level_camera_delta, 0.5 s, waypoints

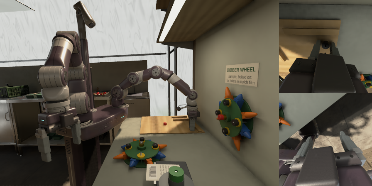R -254 226 408, 0 100 -1, -43 0 -91, 94. L 334 379 877, 0 100 0, -22 0 -98, 35. Base. Camera 403, -1 15 99, 100 4 0

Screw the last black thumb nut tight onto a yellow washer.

R499500501501500501500 L500502500500500500465 B500500500
